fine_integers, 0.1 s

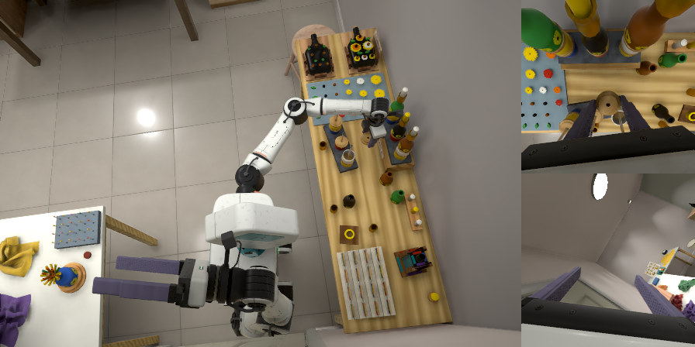R -105 -147 1023, -97 8 24, -20 36 -91, 128. L 522 472 179, 0 0 -100, 24 -97 0, 57. Base. Camera 224 -209 1694, -10 33 -94, 99 0 -10
-10522,-14726,102295,-8453,-11059,9578,12800,52236,47171,17910,-31178,-3747,-40,5699,0,0,0

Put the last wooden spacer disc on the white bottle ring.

-10534,-14724,102292,-8460,-11057,9574,12800,50508,46131,22238,-31168,-3755,9,4708,-6,0,-2
